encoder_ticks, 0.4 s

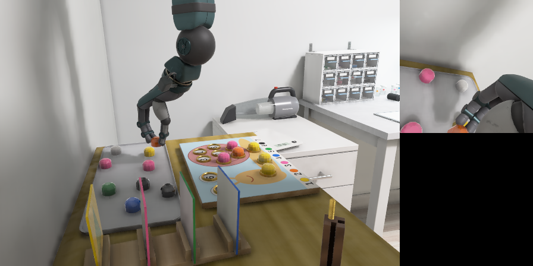R joints 33 80 101 -39 0, 478 -254 861, 2 -1 -100, 84 -55 2, 20, tips 16 27 124, 21 63 125, 4 62 125. Torso joints 919. Camera 323 413 1085, 7 -95 -30, -100 -7 -4
2424,2963,3193,1602,2049,20,16,27,124,21,63,125,4,62,125,919

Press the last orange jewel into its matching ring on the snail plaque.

2511,2958,3328,1473,2048,5,16,39,121,21,56,123,4,56,123,919
